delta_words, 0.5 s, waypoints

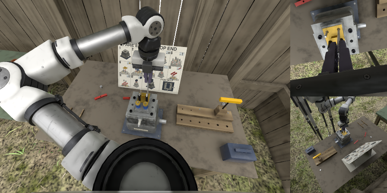R 12 388 369, 0 100 -1, 99 0 -15, 5. Base. Head 0 54. Camera 696, 0 81 59, 100 0 0

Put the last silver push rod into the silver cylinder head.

R down 42 close 1 B500500500
